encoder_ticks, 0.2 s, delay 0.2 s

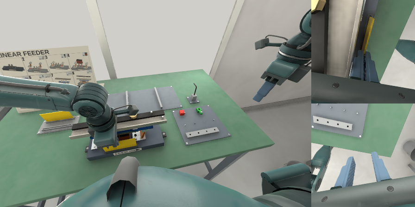R joints 97 88 -75 117 -79 109 5, 332 -411 232, -1 1 -100, 43 -90 -1, 34. L joints 104 31 -110 127 90 -73 4, 332 84 98, 4 -1 -100, -100 -1 -4, 2. Torso joints 377. Base. Head -11 45. Camera 109 -16 487, 69 -14 -71, -19 -98 0
3147,3050,1189,3375,1147,3287,2108,34,3230,2404,801,3489,3071,1218,2099,2,377,0,0,2048,1922,2560

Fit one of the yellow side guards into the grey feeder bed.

3147,3049,1189,3374,1147,3287,2108,34,3222,2396,794,3485,3059,1219,2106,0,377,0,0,2048,1922,2560
